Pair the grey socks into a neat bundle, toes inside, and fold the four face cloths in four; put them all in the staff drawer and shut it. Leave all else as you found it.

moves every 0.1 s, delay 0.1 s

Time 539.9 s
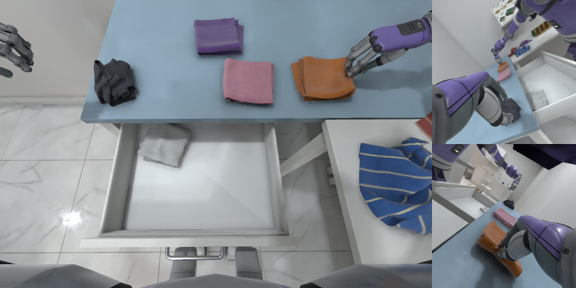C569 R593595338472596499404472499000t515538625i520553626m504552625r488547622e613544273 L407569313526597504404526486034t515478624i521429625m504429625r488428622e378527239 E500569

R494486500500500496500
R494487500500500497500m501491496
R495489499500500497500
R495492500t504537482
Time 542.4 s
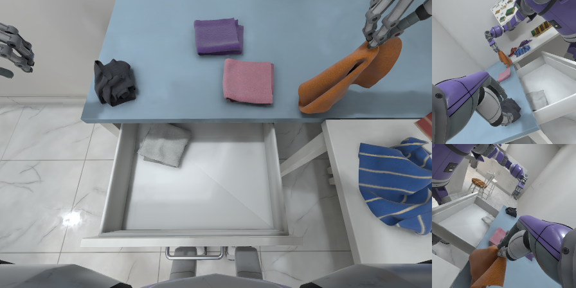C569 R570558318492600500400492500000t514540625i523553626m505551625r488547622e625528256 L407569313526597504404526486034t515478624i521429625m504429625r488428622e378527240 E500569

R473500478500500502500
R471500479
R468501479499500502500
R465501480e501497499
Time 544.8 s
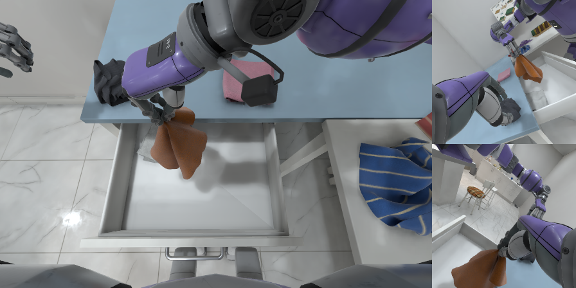C569 R477569287485599499401485496000t514541625i523552626m505552626r488547622e580536301 L407569313526597504404526486034t515478624i521429625m504429625r488428622e378527239 E500569

R464508493
R465507492500499501500
R465506489500499500500
R465506487500498500500
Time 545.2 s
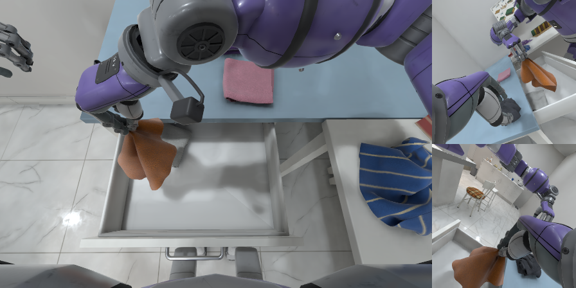C569 R461573283485599499401485494000t514541625i523552626m505552626r488547622e563539305 L407569313526597504404526486034t515478624i521429625m504429625r488428622e378527239 E500569

R467505485
R467504483500499501500
R466504481e462501499
R467505480501498500500
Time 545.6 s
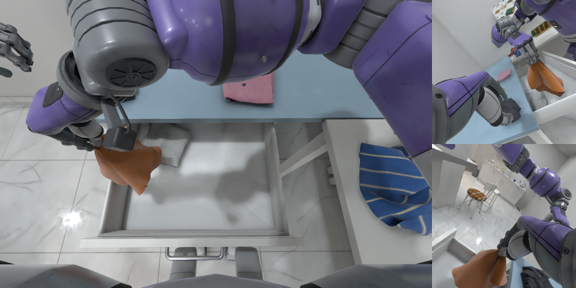C569 R446575276485599498401485493000t514541625i523552626m505552626r488547622e547541306 L407569313526597504404526486034t515478624i521429625m504429625r488428622e378527239 E500569

R467505479
R468505480500499501500
R468506482500499501500
R467507483
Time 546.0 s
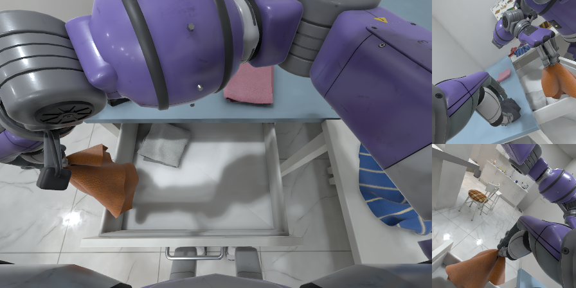C569 R432577267485599498402485490000t514541625i523552626m505552626r488547622e531542302 L407569313526597504404526486034t515478624i521429625m504429625r488428622e378527239 E500569

R470508485
R474508487
R481506490
R487505493
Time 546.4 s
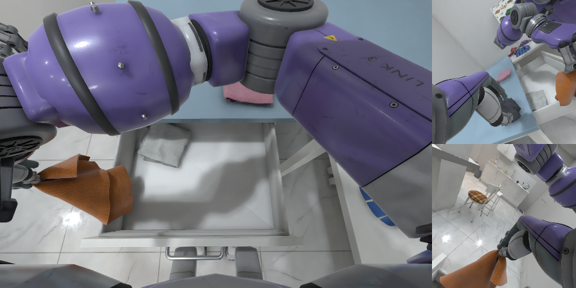C569 R421581262485599498402485490000t514541625i523552626m505552626r488547622e519544298 L407569313526597504404526486034t515478624i521429625m504429625r488428622e378527239 E500569

R494503497
R498501499
hold
hold
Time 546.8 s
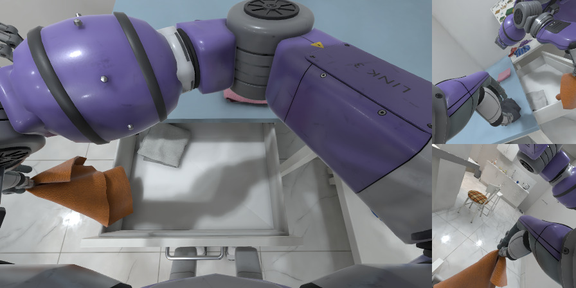C569 R419581261485599498402485490000t514541625i523552626m505552626r488547622e518545297 L407569313526597504404526486034t515478624i521429625m504429625r488428622e378527239 E500569

hold
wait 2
R503494502
R506488504500500501500
R510482507500500502500e511490508
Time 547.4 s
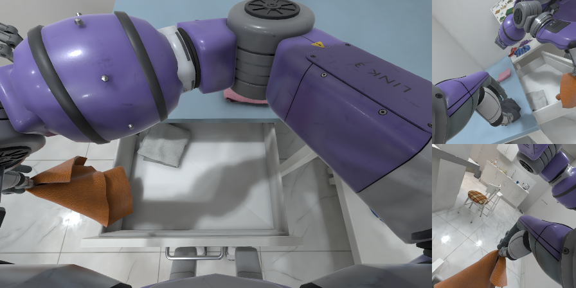C569 R420580261484599498402484490000t514541625i523551626m505552626r488547622e519544298 L407569313526597504404526486034t515478624i521429625m504429625r488428622e378527239 E500569

R514476509500501502500e515485510
R518472512500501502500e520475513
R521470514499501502500e525467514
R523472515499501502500e527470512
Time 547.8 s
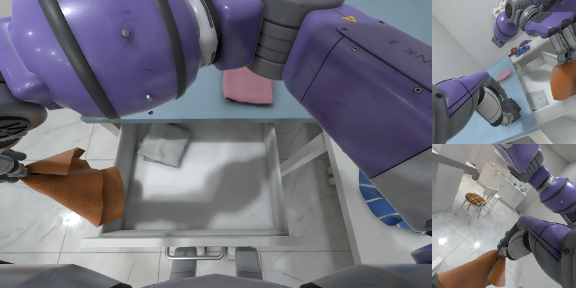C569 R426569266481598499402481491000t513541625i523551626m505552626r488547622e528534303 L407569313526597504404526486034t515478624i521429625m504429625r488428622e378527239 E500569

R524473516500502503500
R526476519500502502500
R528477521500502502500
R530479522500502502500
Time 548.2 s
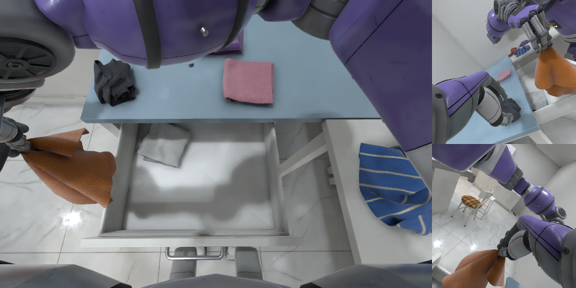C569 R437558273477597499403477494000t513542625i523551626m505552626r488547622e542528307 L407569313526597504404526486034t515478624i521429625m504429625r488428622e378527239 E500569

R531480522499502502500m499490494
R532481522499502502500
R532484520500502501500t506527486
R532487516500502501500
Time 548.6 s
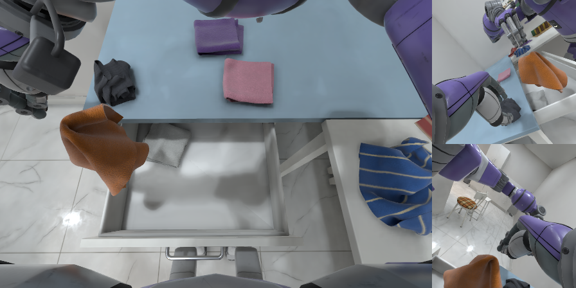C569 R450549283473596499404473497000t512549622i522547625m502551625r488547622e558526307 L407569313526597504404526486034t515478624i521429625m504429625r488428622e378527239 E500569

R534487513500502501500
R535489510500502501500t503500501i499500500m502498500r500504500e537495492
R536489508500501501500t503499501m502499500
R537490507500501501500t503498501i499501500
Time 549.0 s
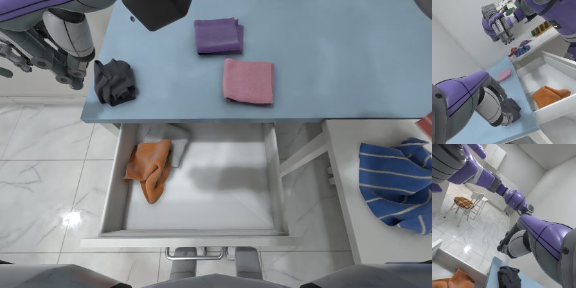C569 R465544288471596500404471500000t512548623i522549625m503552626r488549622e575525304 L407569313526597504404526486034t515478624i521429625m504429625r488428622e378527239 E500569

R538491506499501501500t503501500i499498499
R538491506499501501500t503505497i499496498m500497498
R540491505t502503498i500497499m500497499
R541491505500501501500t502499500i500499500m500498500
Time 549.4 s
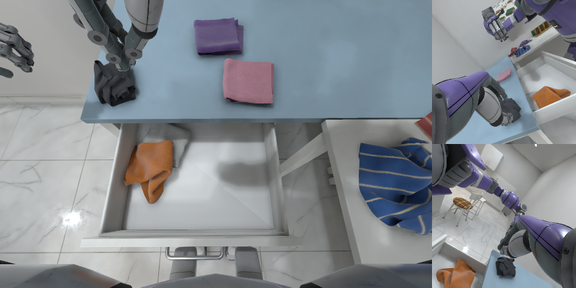C569 R482540291469595500405469502000t512547623i521550625m503552626r488551622e592527296 L407569313526597504404526486034t515478624i521429625m504429625r488428622e378527239 E500569

R541492505t502499500m500498500
R541493505500501500500t501499500i500499500m500499500e536500471
R542494505500501501500t501499500i501500500m500500499
R542494506499501501500t501499500
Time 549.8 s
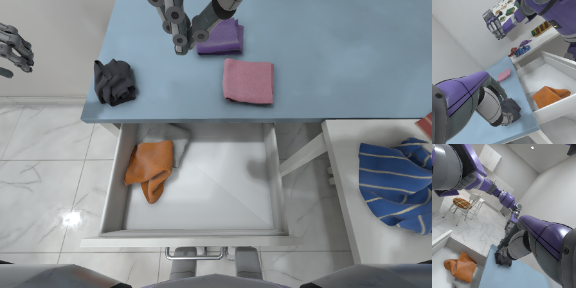C569 R500536293468595502405468503000t512545623i522550626m503551626r488551622e608528283 L407569313526597504404526486034t515478624i521429625m504429625r488428622e378527239 E500569

R541495507499501501500t501498500
R540496508t501499500
R540498508500501500500t501500499m500499500
R539498509500502500500i500501500
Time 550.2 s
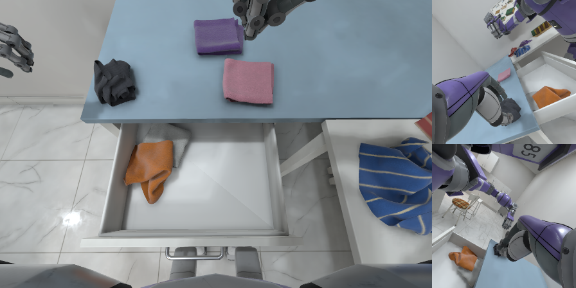C569 R518534296466594502406466504000t513545623i523549625m503552625r488551622e619530269 L407569313526597504404526486034t515478624i521429625m504429625r488428622e378527239 E500569

R538499510499502500500
R539499511499502500500
R539499512500502500500t501501500e510494475
R540499513500502499500i501503501e508493478
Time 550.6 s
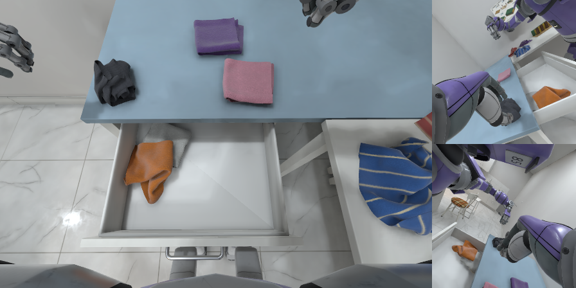C569 R534533300465594503407465507000t512544622i522548625m503551626r488551622e625529256 L407569313526597504404526486034t515478624i521429625m504429625r488428622e378527239 E500569

R539499514500502499500e506495482
R538499516500502500500
R538500516500502500500
R538500517500502499500
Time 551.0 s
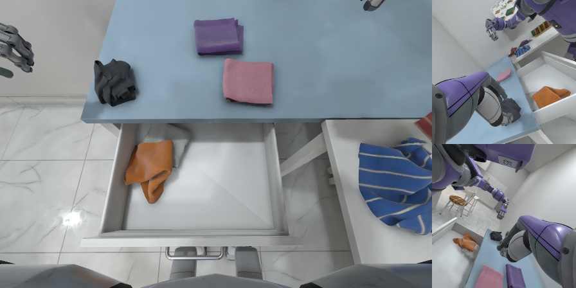C569 R552533307465594504407465510000t512544622i523549625m503551626r488551622e627527249 L407569313526597504404526486034t515478624i521429625m504429625r488428622e378527239 E500569

R537500517500502499500
R536500518499502499500
R535500519499502499500
R535500520500502499500
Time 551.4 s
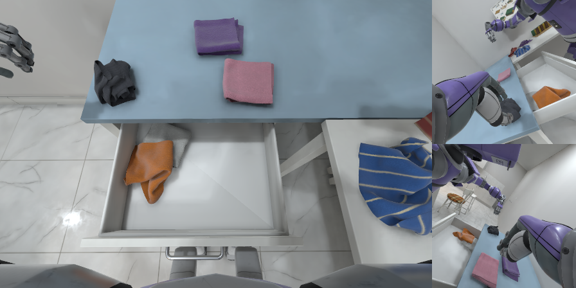C569 R568533315466594504407465513000t512544622i523549625m503551626r488551622e627528250 L407569313526597504404526486034t515478624i521429625m504429625r488428622e378527240 E500569

R533500520500502499500t500500499
R532502522500503500500e496500513
R531503524i501502501
R527504523500502499500
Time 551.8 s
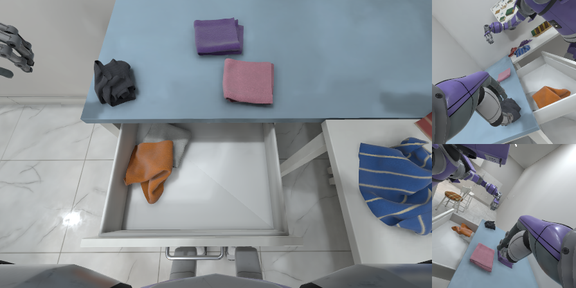C569 R582533324465594506408465516000t512544622i523549625m503551626r488551622e625528256 L407569313526597504404526486034t515478624i521429625m504429625r488428622e378527239 E500569

R523505522
R517505517500502499500m501499499
R511503511t500501500
R506501506i499500500e498496505
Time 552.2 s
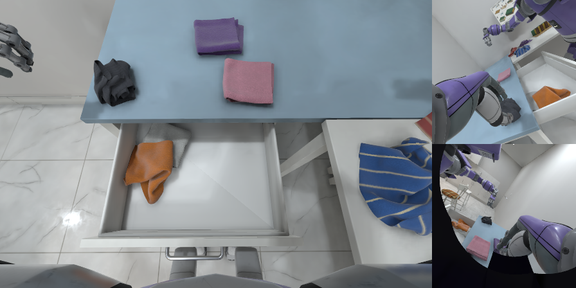C569 R591535332466594506408465519000t513544621i524551626m504551625r488551622e622529263 L407569313526597504404526486034t515478624i521429625m504429625r488428622e378527239 E500569

hold
R500500501t499501500
Ri500499499
L501500500t500503500i500497500m500497500r500497500
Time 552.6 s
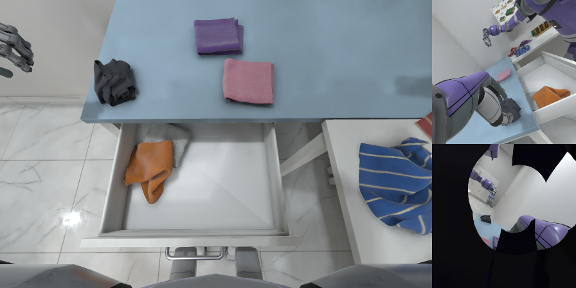C569 R592535333466594506408466519000t513544622i523552626m504551625r488551622e622528264 L407569313526597504404526486034t515478624i521429625m504429625r488428622e378527239 E500569

R500501500t499495501i501503500m500503500r500504500 L506500502
R500503500500500499500t499485502i500512502m500507500r499513501 L513500504
R501506501500501498500t499479501i500516501m500519502r500517500 L522500506500501500500
R502509502500501498500t500483501i500517501m500515500 L529500507
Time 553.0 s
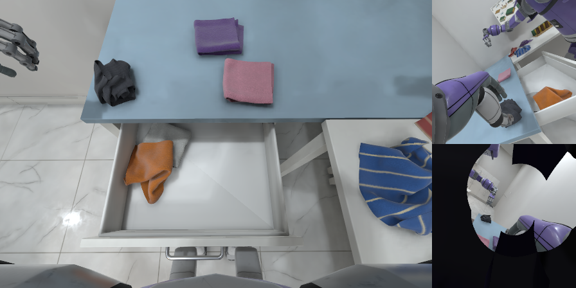C569 R592536333467594506408467519007t512535623i524558627m504556625r487559623e622528263 L411569314526597504404526486040t515481624i521426625m504426625r488425622e378528241 E500569

R502510502500501498500t501491500i499509499r500508499 L536500509500502501500
R502511502500502498500i498504499 L541500511
R502511502499502497500t501500500 L542499511500501500500
R502511502499501497500 L542499510501502500500
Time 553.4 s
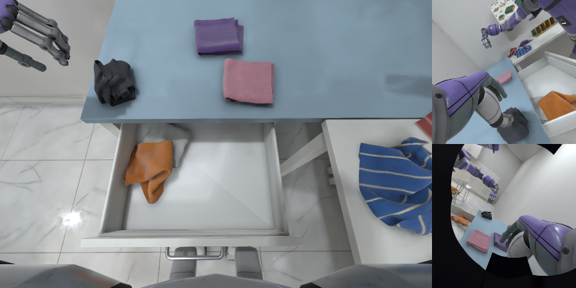C569 R593541334470595507407470521032t513523623i522570626m504569625r487570622e622529262 L427569318525597503404525488040t515481624i521426625m504426625r488425622e379530247 E500569

R502511503500501498500t501501501 L542500510
R502512503500502498500i500499500 L542500511500502500500
R502511503500502497500 L541500510
R503511503499501497500t501501500 L541500510500501500500e511504525
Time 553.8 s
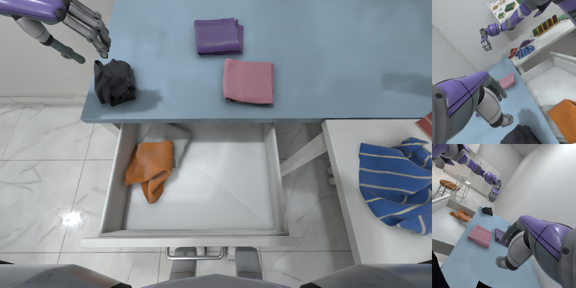C569 R594546335474596507406473523031t514524624i522570626m504569625r487570622e622530262 L446569323524597502403524491040t515481624i521426625m504426625r488425622e383534258 E500569

R502511502499501497500i499500500 L542500510501502500500
R502512503 L542501510
R502511503500502498500t501500500 L543503510500502500500
R502510503499502497500 L544505511
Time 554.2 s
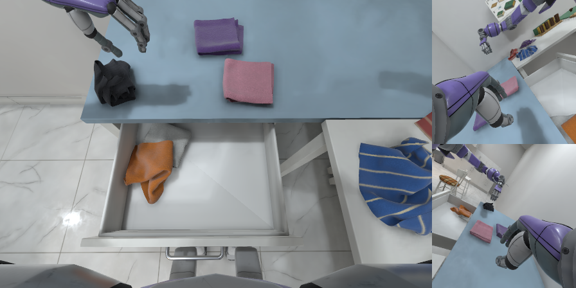C569 R595551336478597506406477525030t514524624i521570626m504569625r487570622e622531262 L464569327524597502403524494040t515481624i521426625m504426625r488425622e390537270 E500569

R502510503499501497500 L544508511500501499500
R501511503499501497500 L544510510501502499500
R501511503500502497500 L544512510
R502511503500501498500 L541513509501501500500
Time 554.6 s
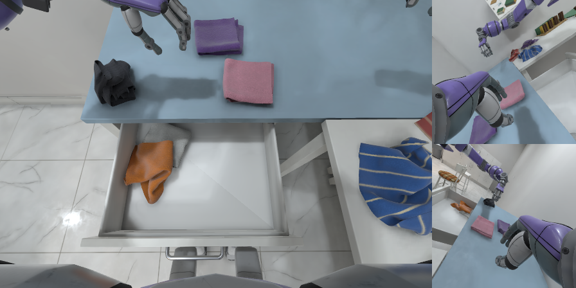C569 R596555338482598505406482527030t515524624i521570626m504569625r487570622e622532262 L483573332524597501403524496040t515481624i521426625m504426625r488425622e400540282 E500569

R502511504499501498500 L540515508500502500500
R502512505499502497500 L536516508
R502513505499502496500 L533520506500501500500
R502514505499502496500 L529523505501501500500
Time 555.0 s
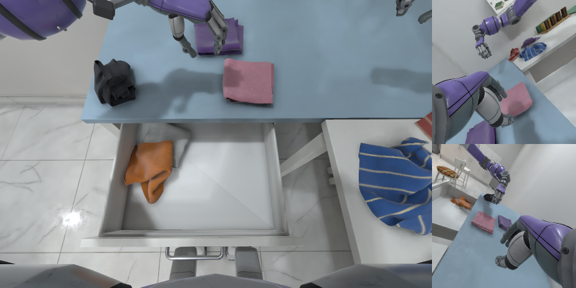C569 R597560339487599505406486530030t515524624i521570626m504569625r487570622e622533263 L500580336524597500403524498040t515481624i521426625m504426625r488425622e411544290 E500569

R502514505499502496500 L525527503
R502513505499502496500 L518527503
R502510505499502497500 L513523502
R501507503499501498500 L508516501
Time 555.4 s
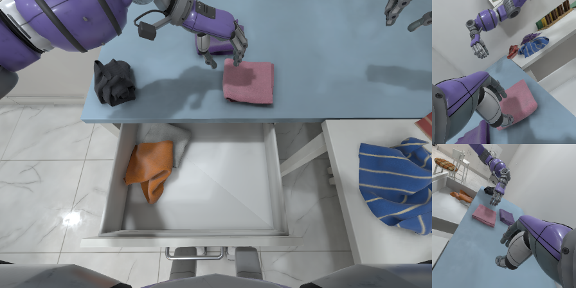C569 R598566341492600503406492533030t515524624i521570626m504569625r487570622e621534265 L509591337524597500403524499040t515481624i521426625m504426625r488425622e419550293 E500569

L504509500
R500501501 L501503500
hold
R500500500
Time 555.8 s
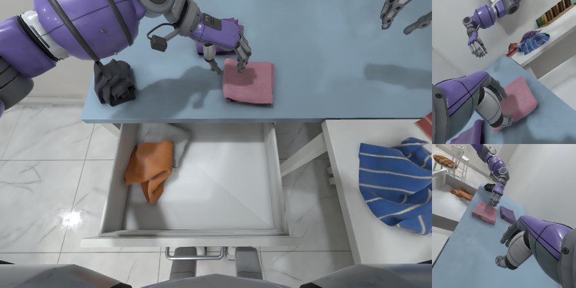C569 R599568342494600503406493533030t515524624i521570626m504569625r487570622e620535265 L511595338524597500403524499040t515481624i521426625m504426625r488425622e420551293 E500569

L500500500
L500504500500501499500
L501509500500503499500
L501511500500504500500
